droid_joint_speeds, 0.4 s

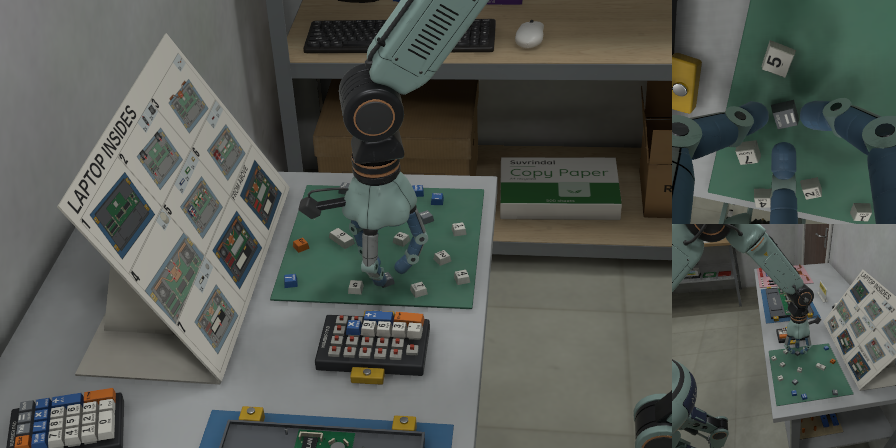R joints -10 36 100 -2 38 115, 489 92 32, -1 0 -100, -23 -97 0, 26, tips 0 -21 146, 18 11 147, -18 10 146. Torso joints 290. Base. Camera 338 1250 960, 14 -80 -59, -99 -12 -8

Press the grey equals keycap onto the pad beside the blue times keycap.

[0.00, 0.05, 0.00, 0.00, -0.05, 0.03, 0.82, 0.000, 0.000, 0.000, 0.000, 0.000, 0.000, 0.000, 0.000, 0.000, 0.000, 0.000, 0.000, 0.000]
